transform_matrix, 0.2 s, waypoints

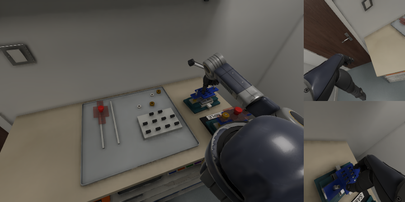R 429 -635 123, 1 -1 -100, 37 -93 2, 35, tips 15 12 126, 16 80 129, 7 44 70, -10 41 62, -22 40 56. L 368 450 346, 0 0 -100, -100 0 0, 96, tips 15 12 123, 21 -106 124, 4 -106 125, -13 -107 122, -28 -104 102. Base. Head -34 44. Camera 100 -47 605, 59 -41 -70, -57 -83 0
right matrix: 0.930 0.368 0.013 0.429 0.368 -0.930 -0.012 -0.635 0.008 0.016 -1.000 0.123; gripper: 0.035; thumb: 0.015 0.012 0.126; index: 0.016 0.080 0.129; middle: 0.007 0.044 0.070; ring: -0.010 0.041 0.062; little: -0.022 0.040 0.056
left matrix: 0.000 -1.000 -0.003 0.368 -1.000 0.000 0.000 0.450 0.000 0.003 -1.000 0.346; gripper: 0.096; thumb: 0.015 0.012 0.123; index: 0.021 -0.106 0.124; middle: 0.004 -0.106 0.125; ring: -0.013 -0.107 0.122; little: -0.028 -0.104 0.102
base: 0.000 0.000 0.000
head: -0.601 0.768

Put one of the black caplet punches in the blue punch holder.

right matrix: 0.882 0.471 0.014 0.429 0.471 -0.882 -0.011 -0.610 0.007 0.016 -1.000 0.153; gripper: 0.027; thumb: 0.015 0.018 0.125; index: 0.016 0.078 0.128; middle: 0.007 0.043 0.068; ring: -0.010 0.041 0.059; little: -0.021 0.041 0.054
left matrix: 0.000 -1.000 -0.002 0.368 -1.000 0.000 -0.001 0.451 0.001 0.002 -1.000 0.346
